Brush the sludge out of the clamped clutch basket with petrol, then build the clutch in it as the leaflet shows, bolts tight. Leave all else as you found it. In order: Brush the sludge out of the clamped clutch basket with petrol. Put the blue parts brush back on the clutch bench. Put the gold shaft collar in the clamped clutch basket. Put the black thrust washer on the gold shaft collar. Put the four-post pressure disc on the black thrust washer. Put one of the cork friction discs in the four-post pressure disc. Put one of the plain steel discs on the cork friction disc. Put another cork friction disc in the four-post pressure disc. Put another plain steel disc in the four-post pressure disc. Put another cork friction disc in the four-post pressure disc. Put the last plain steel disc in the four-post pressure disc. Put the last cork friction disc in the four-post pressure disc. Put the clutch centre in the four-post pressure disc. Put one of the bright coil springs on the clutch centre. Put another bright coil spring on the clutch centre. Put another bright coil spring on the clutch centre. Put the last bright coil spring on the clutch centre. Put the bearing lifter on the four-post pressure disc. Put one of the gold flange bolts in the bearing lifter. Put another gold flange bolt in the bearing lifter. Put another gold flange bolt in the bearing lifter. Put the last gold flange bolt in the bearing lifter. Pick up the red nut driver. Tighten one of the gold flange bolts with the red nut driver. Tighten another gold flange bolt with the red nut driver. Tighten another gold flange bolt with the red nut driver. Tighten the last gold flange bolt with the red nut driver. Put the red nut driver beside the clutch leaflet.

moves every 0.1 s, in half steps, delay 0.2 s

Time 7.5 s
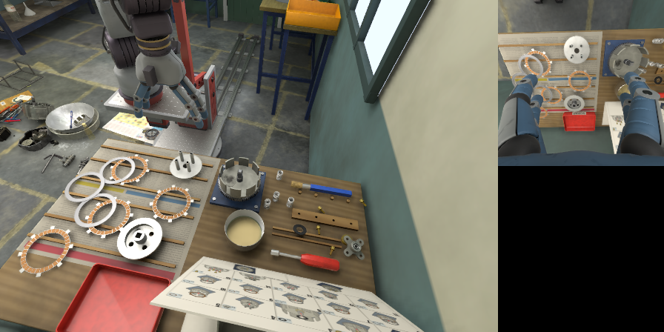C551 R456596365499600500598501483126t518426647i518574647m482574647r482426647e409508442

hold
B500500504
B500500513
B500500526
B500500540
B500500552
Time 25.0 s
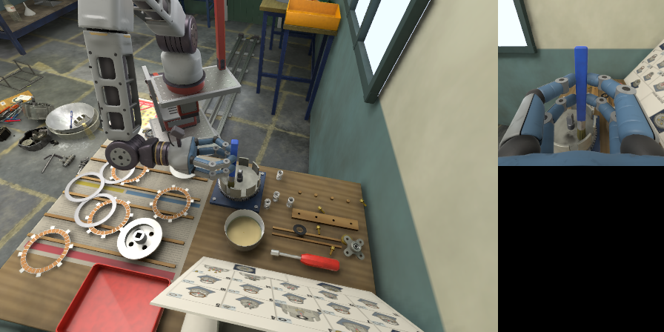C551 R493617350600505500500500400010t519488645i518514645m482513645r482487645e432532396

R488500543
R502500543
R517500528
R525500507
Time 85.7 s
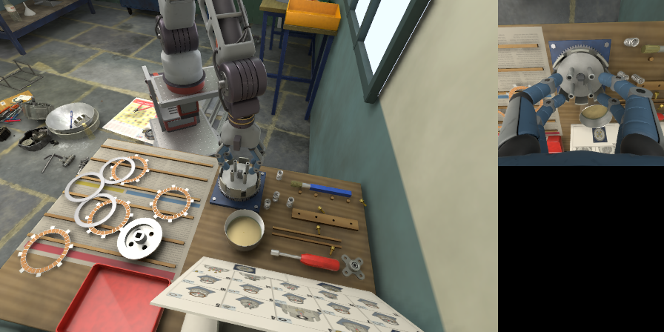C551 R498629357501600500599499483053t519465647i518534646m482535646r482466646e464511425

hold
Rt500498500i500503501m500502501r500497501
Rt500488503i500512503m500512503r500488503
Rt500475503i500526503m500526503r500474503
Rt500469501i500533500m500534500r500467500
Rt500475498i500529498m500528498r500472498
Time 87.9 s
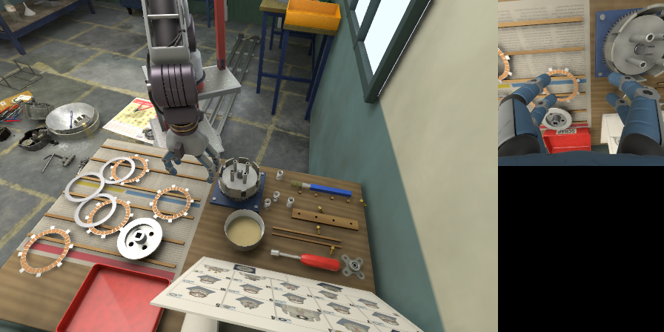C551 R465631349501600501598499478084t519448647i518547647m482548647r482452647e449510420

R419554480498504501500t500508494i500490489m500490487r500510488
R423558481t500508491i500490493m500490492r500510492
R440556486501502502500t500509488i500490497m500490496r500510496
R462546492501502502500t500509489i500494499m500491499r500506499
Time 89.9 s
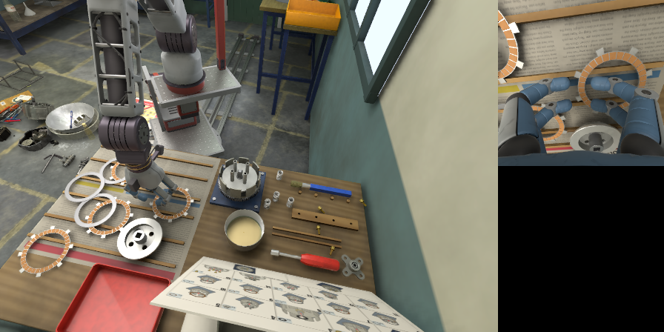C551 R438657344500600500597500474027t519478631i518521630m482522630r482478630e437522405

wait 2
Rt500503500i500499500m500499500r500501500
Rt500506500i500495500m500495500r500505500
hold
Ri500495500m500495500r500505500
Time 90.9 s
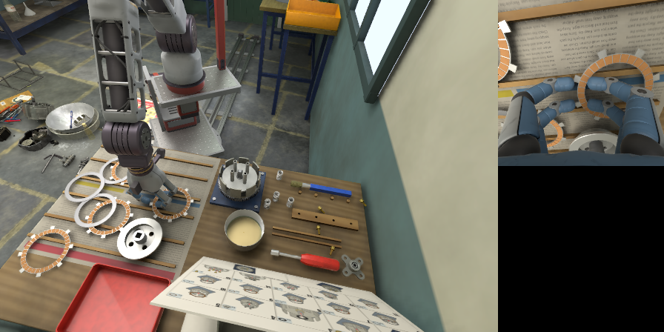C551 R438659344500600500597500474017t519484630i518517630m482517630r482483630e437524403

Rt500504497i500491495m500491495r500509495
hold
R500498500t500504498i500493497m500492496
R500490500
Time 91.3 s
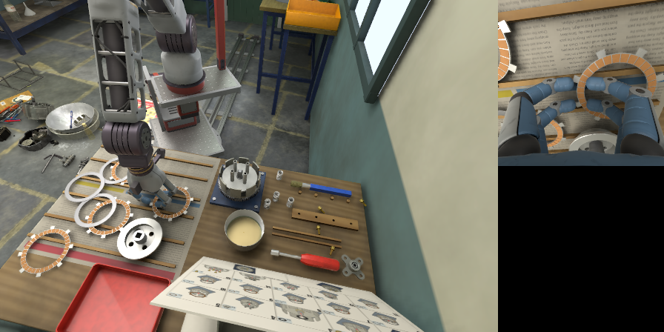C551 R438659344500600500597500474016t519483630i518515630m482516630r482484630e437524403

R500480500
R500474500t500505497i500492496m500491496r500510495
R500474500
R500484500
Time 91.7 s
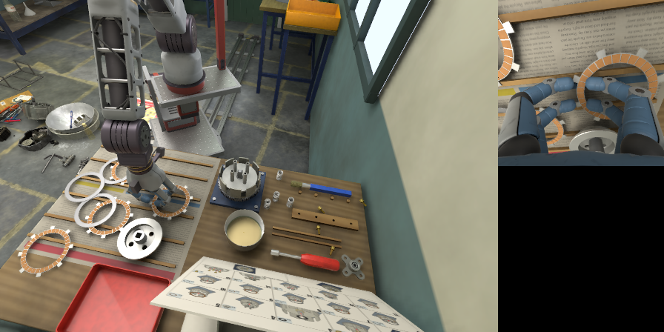C551 R438657344500600500597500474015t519483630i518514630m482515630r482484631e437523404

hold
hold
R515478502499488498500
R530456504501476496500
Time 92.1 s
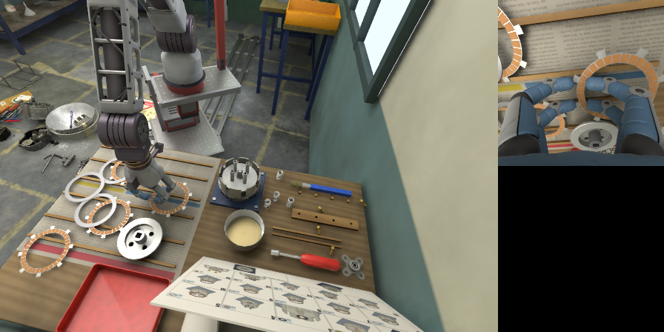C551 R438654344500600500597500474015t519483630i518514630m482515630r482484631e437521406

R552444506500470494500
R567444507502468493500
R578444508500466494500
R581448507500466492500
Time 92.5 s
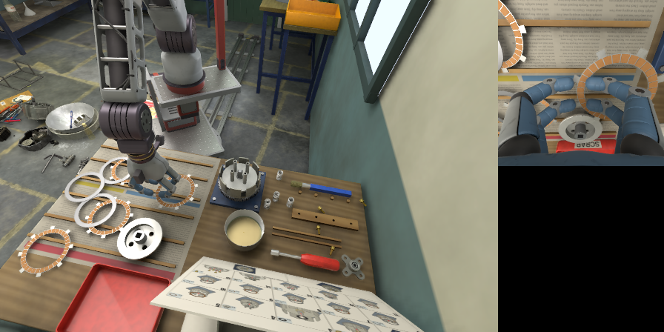C551 R444647344503600501599497488015t519483630i518514630m482515630r482484631e440517410

R584454509500466492500
R586458510500466492500
R589466511500466492500
R589472511500464492500
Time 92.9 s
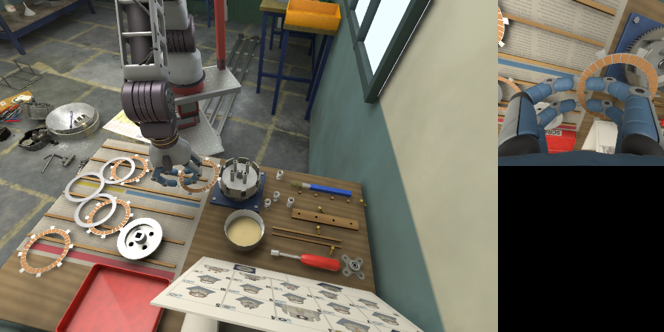C551 R460636346507600502599493511015t519483630i518514630m482515630r482484631e446512416

R588488509497460490500
R584508509497458490500
R556528506498468492500
R524538503498482494500
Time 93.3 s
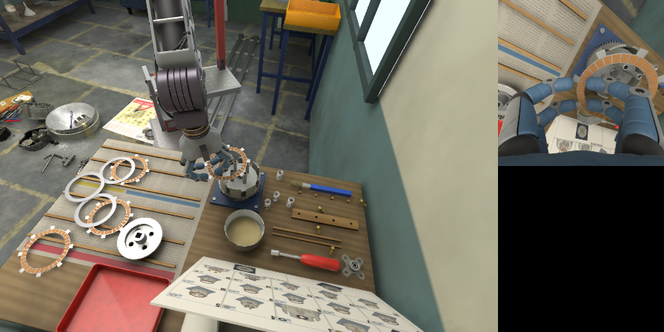C551 R481629349513599504590487541015t519483630i518514630m482515630r482484631e453512419

R506528500499492496500
R502512499
R500504500
Rr500511494
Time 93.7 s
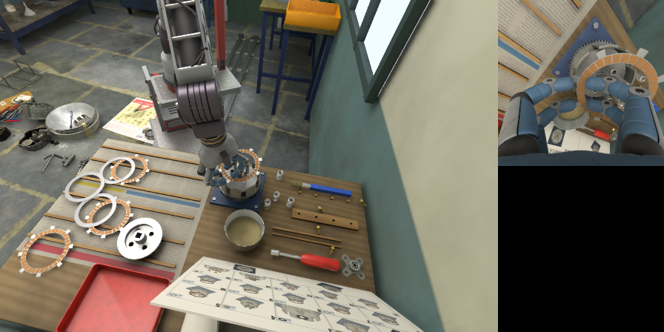C551 R489635350516599505582484555015t519483630i518514630m482515630r482484631e457515416

hold
hold
hold
R498514501
R498528501
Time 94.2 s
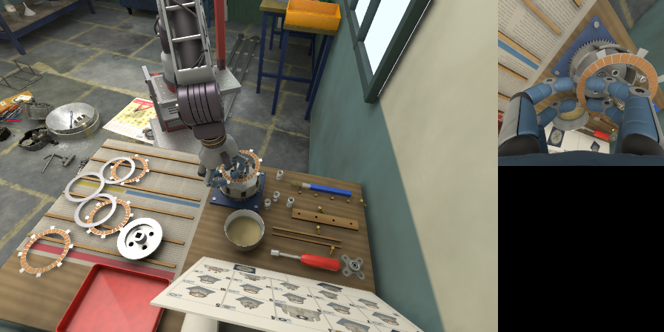C551 R489636350516599505582484556015t519483630i518514630m482515630r482484631e457515416

R498524501
R498506501500498500500
hold
R500500500
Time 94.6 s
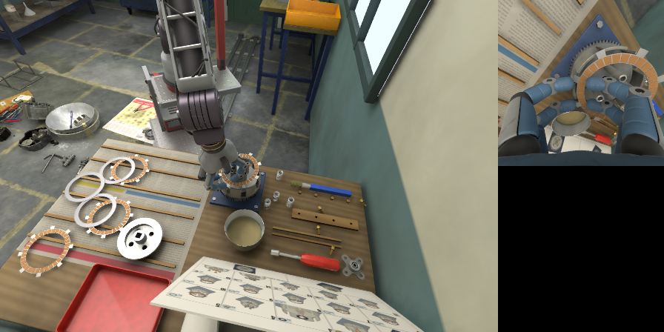C551 R489640350516599505581484556015t519483630i518514630m482515630r482484631e457516414

Rt500504497i500494497m500494497r500508495
Rt500501499i500498499m500498499r500503498
Rt500499500i500501500m500501500r500499500
R502500499
Rt500499500i500501500m500501500r500499500
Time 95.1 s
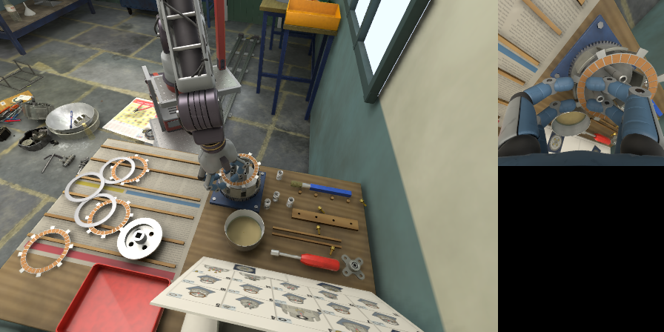C551 R489640350516599505581484556015t519483630i518514630m482515630r482484630e457516414

Rt500498500i500502500m500501500r500498500
Rt500497500i500503500m500503500r500497500
Ri500503500
Rt500499500i500502500
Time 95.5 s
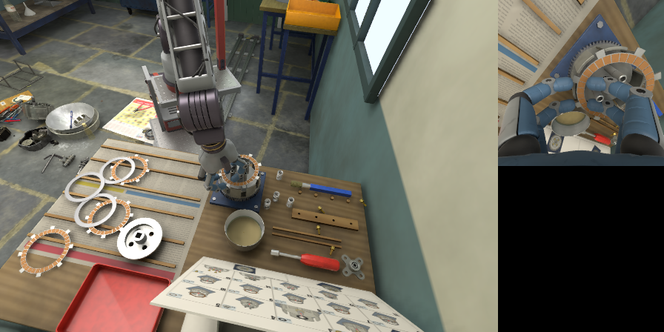C551 R489640350516599505581484556018t519482630i518515630m482516630r482483630e458516414

hold
hold
hold
hold
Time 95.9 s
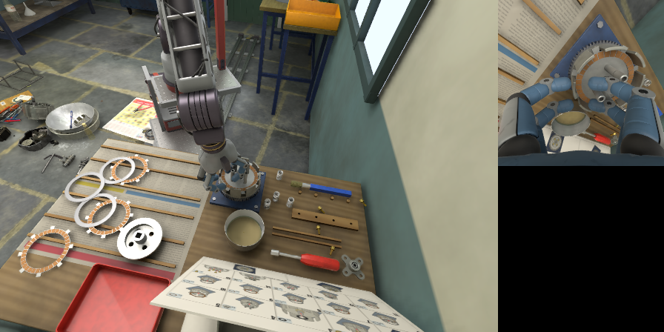C551 R489640350516599505581484556022t519480630i518518630m482519630r482481631e458516414

R500496500
R500494500
R500488500
R500486500
R500488500i500501500
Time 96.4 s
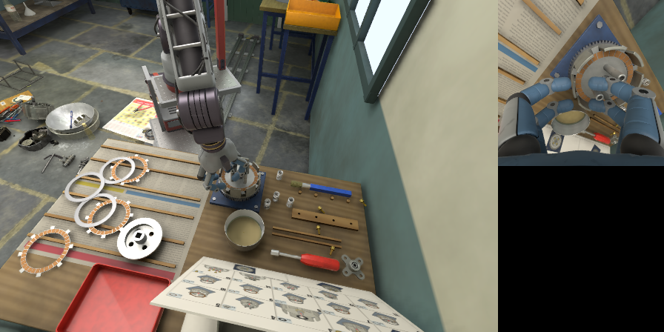C551 R489639350516599505581484556022t519480630i518518630m482519630r482480631e457516414

R500492500
Rt500500501i500501501
hold
hold
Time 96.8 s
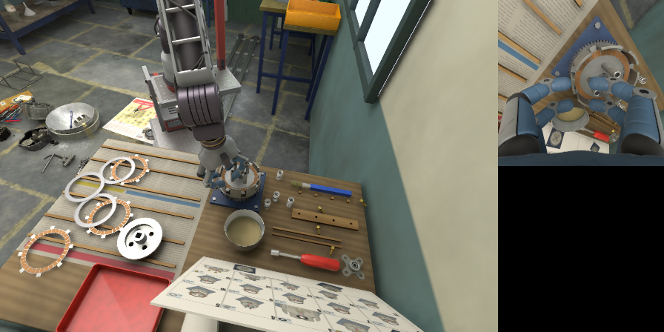C551 R489637350516599505581484556023t519480630i518518630m482519630r482480631e457515415

R482490501501508502500t500504500i500497500m500497500r500503500
R459480502501516504500t500502499i500497499m500498499r500503499
R432482501501520504500t500504498i500494497m500494497r500506497
R411494503501520504500t500502500i500499500m500498500r500502500
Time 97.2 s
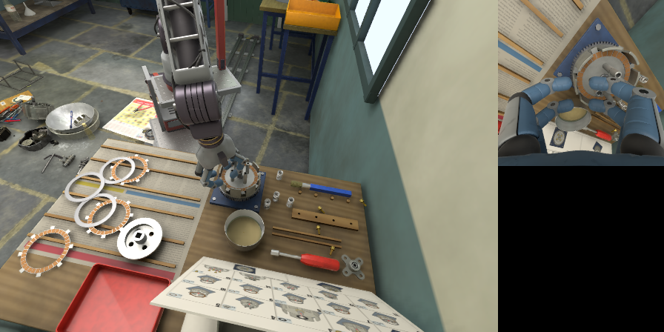C551 R486635350515599505583485553020t519482631i518518631m482518630r482481630e456515416

R399500503501520504500t500501500i500498500m500498500r500502500
R397504503502518506500t500499501i500501502m500501502r500499502
R397506503502516506500t499500500i500499500m500499500r500501500
R397508503501516504500t500500501i500501501m500501501r500499501
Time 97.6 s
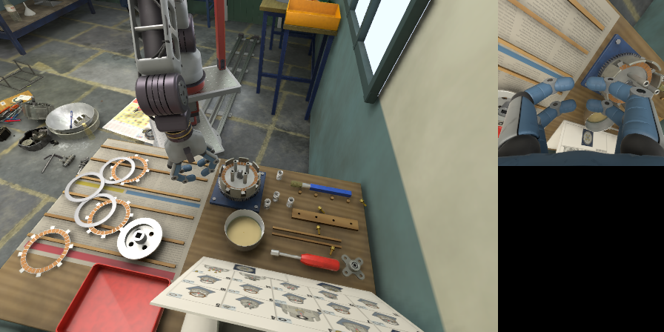C551 R470634350514599503590486541015t519484630i518515630m482515629r482485630e448511419

R397510503501516504500
R397512503501516504500i500501500
R397512503501516504500
R397514503501516504500
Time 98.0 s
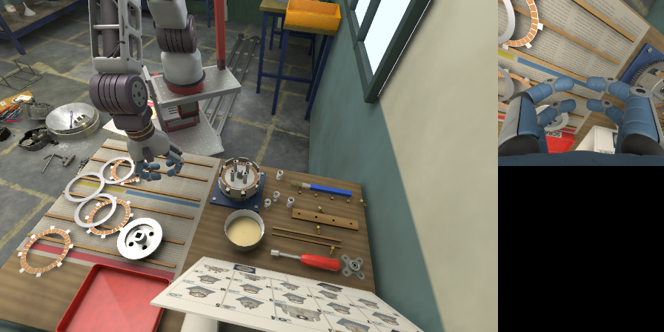C551 R445636351511599503595488528016t519484631i518516631m482516630r482484631e438510419

R399514503501516504500
R399516503499516504500
R397516503500516506500
R397516503502516506500
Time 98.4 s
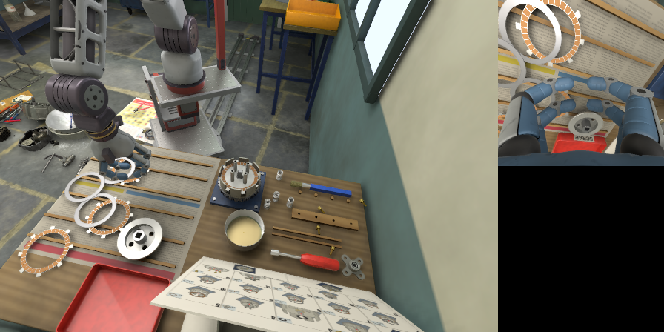C551 R422639352510600502598490516016t519484631i518516630m482516630r482484631e428511418

R399518503501516504500
R399520503499516504500
R399522503499516504500
R399526505499518504500
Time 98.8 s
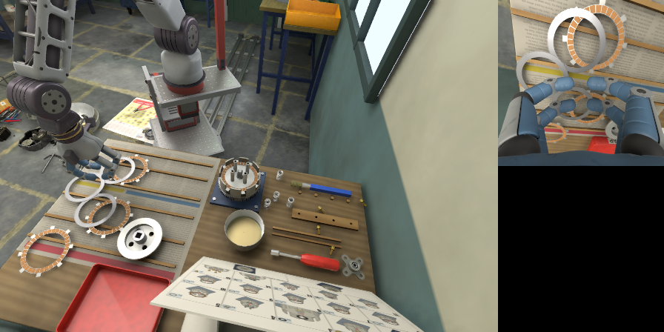C551 R400643353507600502600493504016t519484631i518516630m482516630r482484631e418514416

R403528503499518504500
R411528503499520504500
R436530502499518504500
R463528501499514504500
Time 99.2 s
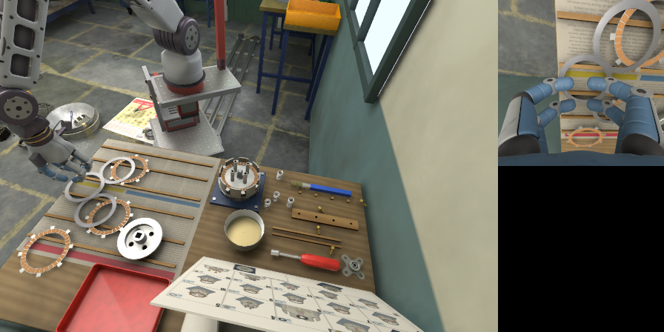C551 R379648353505600500600495491016t519484631i518516630m482516630r482484631e406520414

R484518501
R494506500501504502500
R498502501
R500502500500500500500
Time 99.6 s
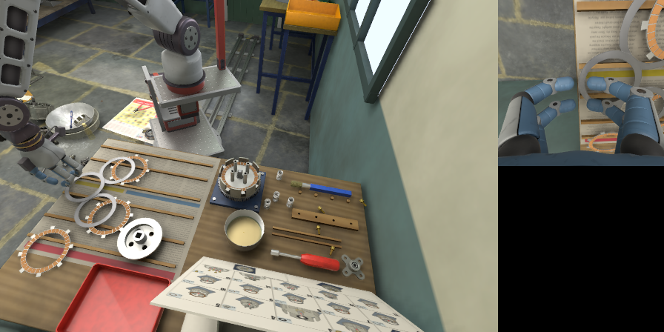C551 R371653354503600500598497483016t519484631i518516630m482516630r482484631e401524412

hold
hold
hold
R508512500500494500500
R512524499500488500500
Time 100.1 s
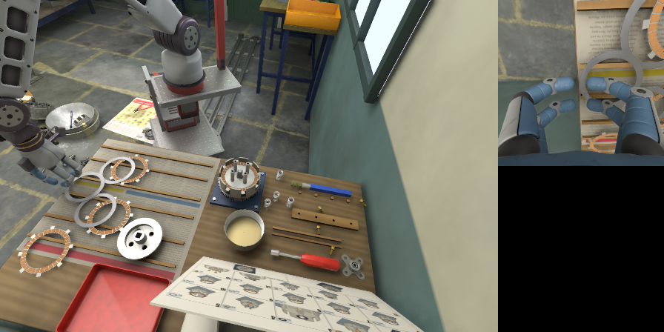C551 R371653354502600500598498482016t519484631i518516630m482516630r482484631e401524412

R510530497
R502526499500496500500
R500518500
hold
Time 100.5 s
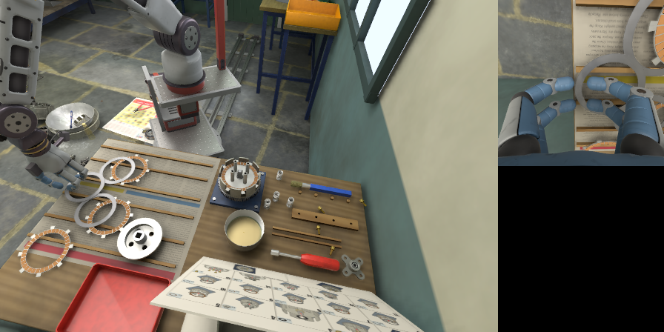C551 R373658353502600500599498487016t519484631i518516630m482516630r482484631e401526410

R500500500
hold
Rt500502500i500498500m500498500r500502500
Rt500505500i500495500m500495500r500505500
hold
Rt500504500i500495500m500495500r500505500
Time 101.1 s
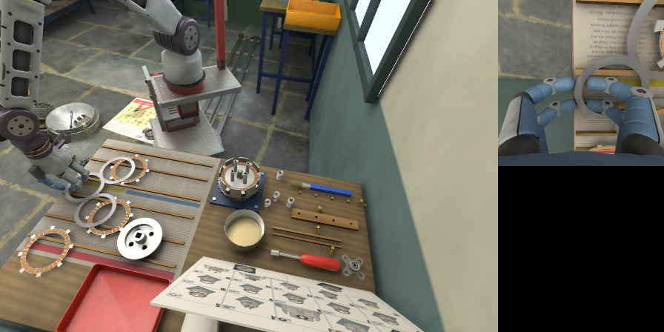C551 R373660353503600500599498488016t519484631i518516630m482516631r482484631e400527409

Rt500504500i500495500m500495500r500505500
Rt500498500i500501500m500495500r500505500
Ri500501500m500498500r500501500
Rt499502498i500496497m500496497r500504497
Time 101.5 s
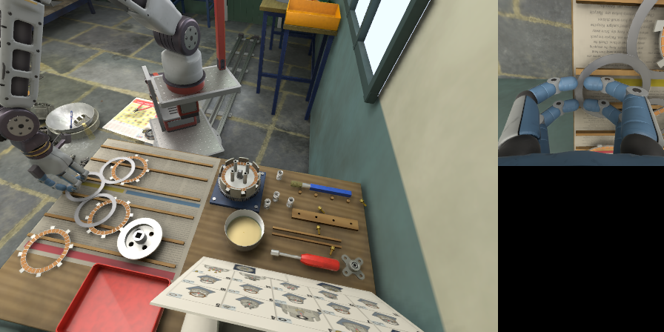C551 R373660353503600500599498488007t519489631i518511631m482510631r482489631e400527409

R500500500t500504497i500493496m500495496r500506496
R500492500t500504498i500494497
R500480500
R500474500
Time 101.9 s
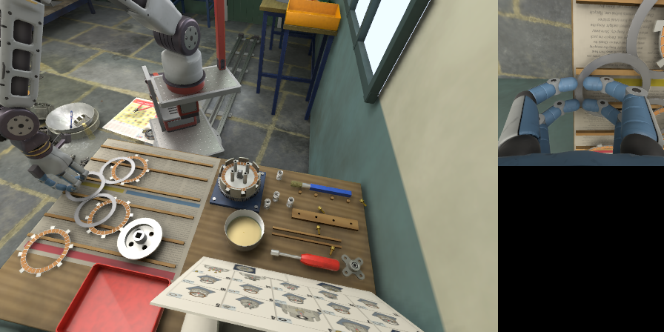C551 R373659353502600500599498488007t518488630i518511630m482509631r482490631e400527409

R500476500
R500484500
hold
hold
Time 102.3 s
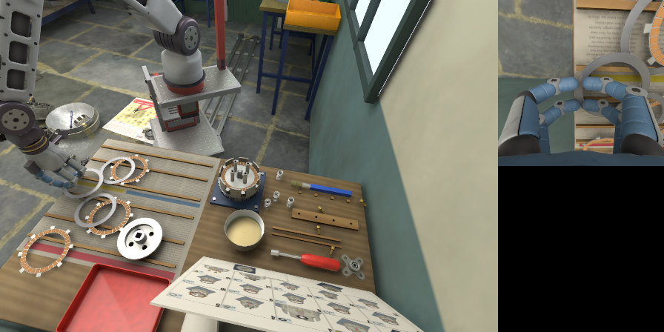C551 R373655353502600500599498488006t519489630i518511630m482510631r482490630e401525411

hold
R518486499499494498500
R541472498499486498500
R565466500500482500500
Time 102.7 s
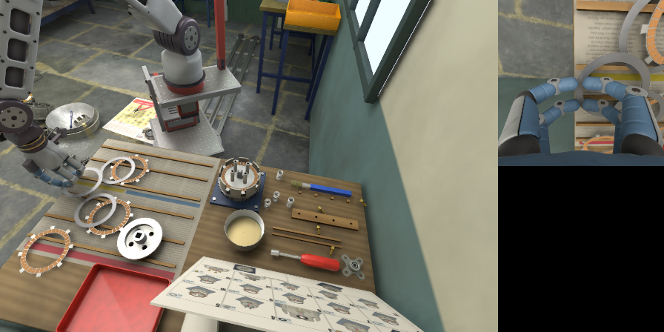C551 R373654353502600500599498488006t519489630i518511630m482510631r482490630e401524411

R580466497500484500500
R589470497499484498500
R589474499501484498500
R589474499501486498500
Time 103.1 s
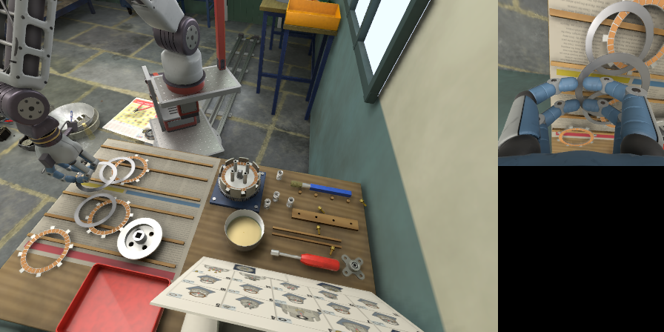C551 R385648353503600500600497499006t519489630i518511630m482510631r482490630e409518414

R591476498499488498500
R591478498499488498500
R591478498499486498500
R591480496499486498500
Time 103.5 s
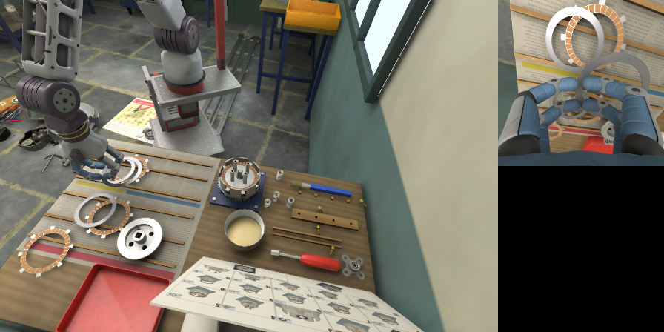C551 R407642353504600500599496511006t519489630i518511630m482510631r482490630e420513417

R593480498501488498500
R593482498501488498500
R591482498499488498500
R591484498499488498500
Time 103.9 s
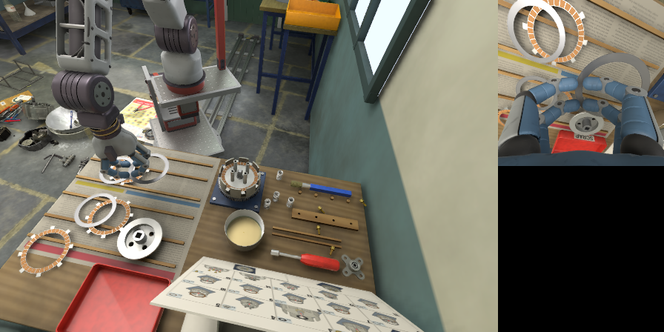C551 R427637352504600501598495521006t519489630i518511630m482510631r482490630e430510419

R591484498499486498500
R593486498501486498500
R594486500501486498500
R593486498499486498500
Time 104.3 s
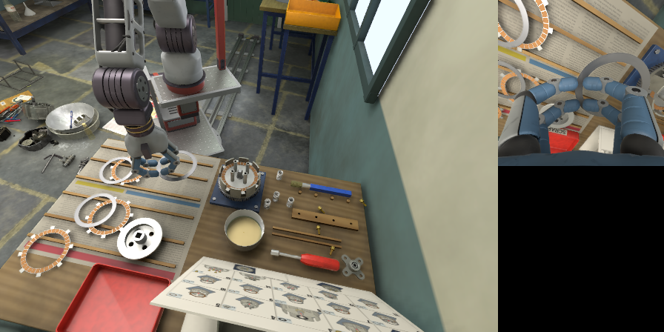C551 R447634352505600501595495530006t519489630i518511630m482510631r482490630e439509421

R591486498499488498500
R591490498499486498500
R593492498499484498500
R594496500499484498500
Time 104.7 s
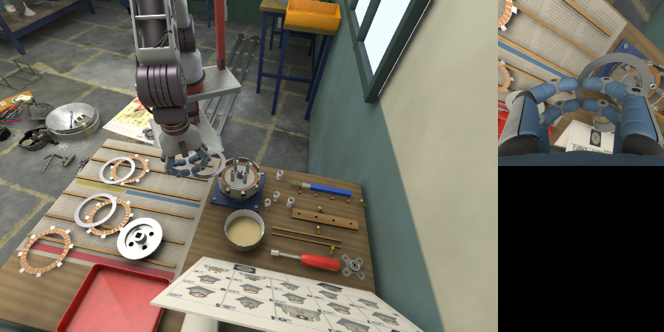C551 R467631351505600502592494539006t519489630i518511630m482510631r482490630e448509422

R587502499499484498500
R562514498501484498500
R535524500501488498500
R516518499499494498500
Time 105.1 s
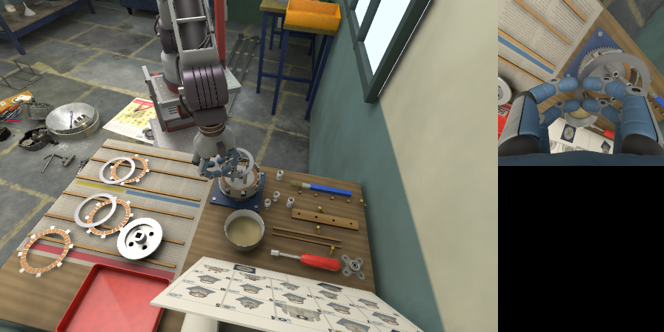C551 R484630351506600502587494549006t519489630i518511630m482510631r482490630e457511421

R506508500
hold
hold
R500500500500498500500
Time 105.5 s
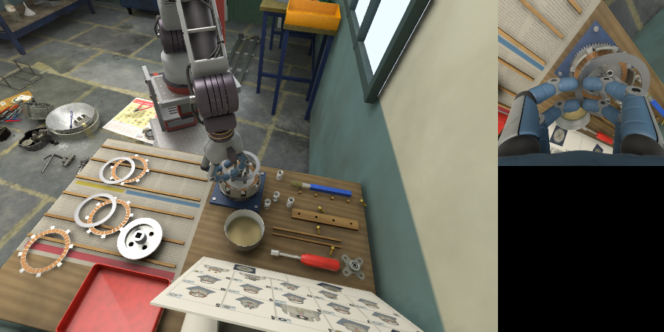C551 R489634351506600503584493554006t519489630i518511630m482510631r482490630e460514418

hold
R500500500500500500500
hold
Ri500494497r500505498
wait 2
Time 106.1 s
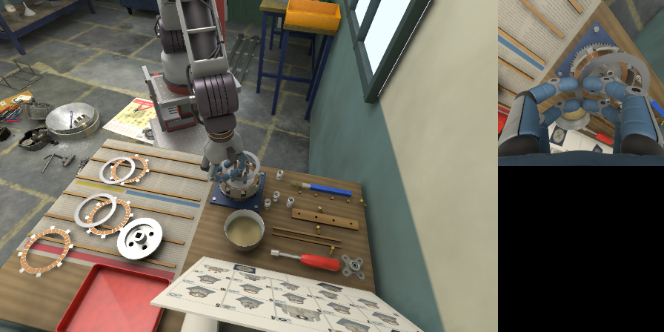C551 R489634351506600503583493555006t519489630i518511630m482510631r482490630e460514418

R499510498
R499522496
R499526496501502502500
R499520498
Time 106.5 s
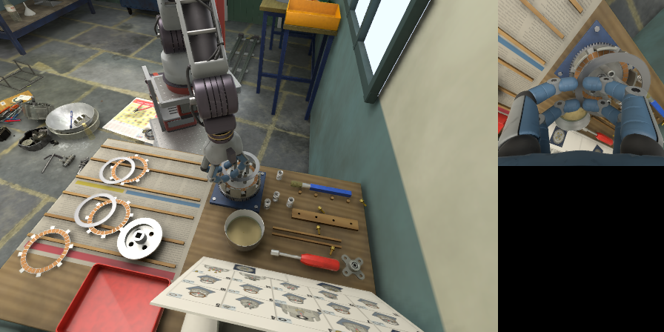C551 R489635351506600503583493555006t519489630i518510630m482510631r482490631e460514418

R500512500500500500500
hold
hold
hold
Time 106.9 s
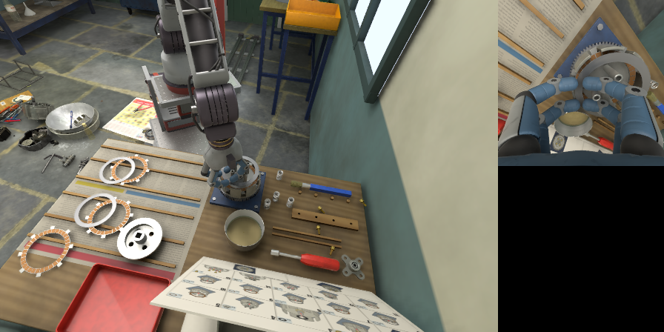C551 R489639350506600503584494554006t519489630i518510630m482510631r482490631e461516415

hold
Rt500501500i500497499m500497499r500502499
Rt500500499i500499500m500499500r500501500
Rt500499500i500501500m500501500r500499500
hold
Rt500498500i500502500m500502500r500498500
Rt500498500i500502499r500498500
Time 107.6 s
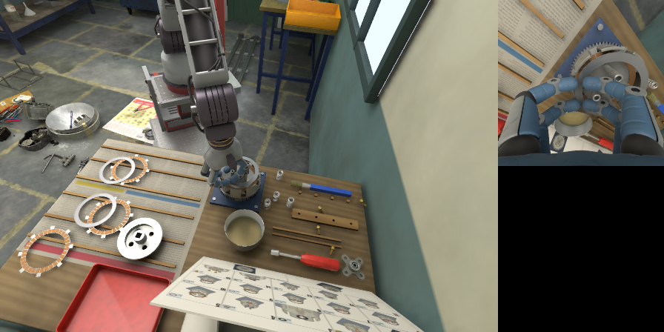C551 R489639350506600503584494554006t519488630i518510631m482510631r482490631e461516416

Rt500496500i500505499m500504499r500496500
Rt500497500m500504499
Rt500499500i500505500m500504499
Rm500503500
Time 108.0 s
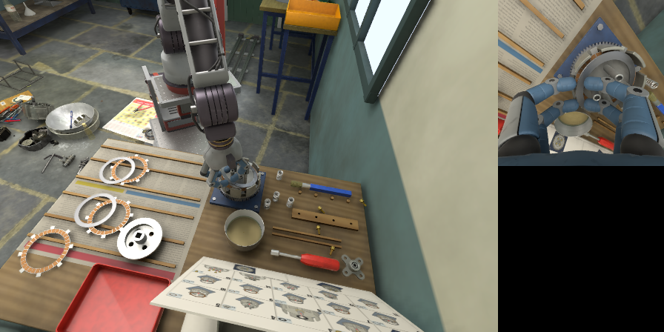C551 R489639350506600503584494554011t519486630i518513630m482512631r482488631e460516416

hold
R500502500i500502501
R500500500i500501501
R500496500m500500501
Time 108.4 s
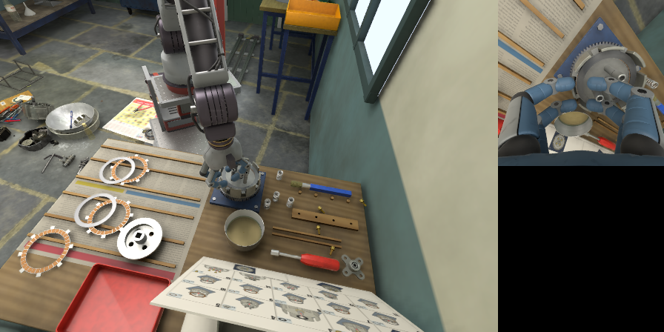C551 R489639350506600503584494554016t519485630i518516630m482515630r482486631e460516416

R500492500
R500488500i500500501
R500486500i500499501m500499500
R500488500i500499500r500499500
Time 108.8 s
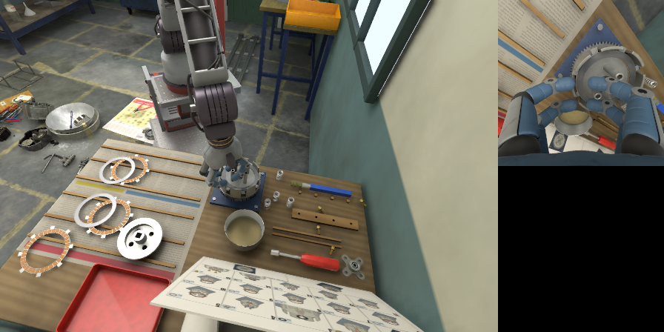C551 R489638350506600503584494554016t519485630i518517630m482516631r482486631e460516416

Rm500500499
hold
R500500500m500501500
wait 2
R486486496502506499500t500496501i500503500m500504500r500496500
R469472488502510501500t500494501i500505500m500506500r500494500
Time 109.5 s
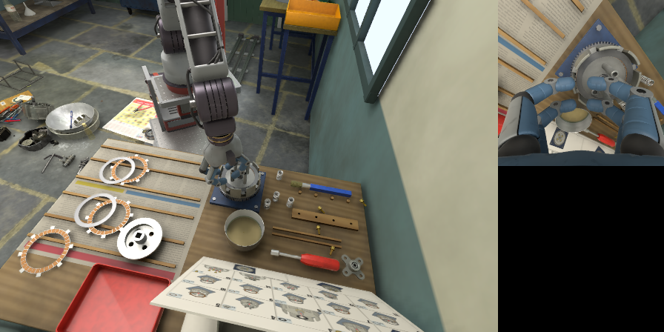C551 R489636350506600503584494554016t519485630i518516631m482516630r482485631e460515417

R441476478502514501500i500505500m500505500
R418492468502516501500
R403500462502516501500
R401504462501516502500
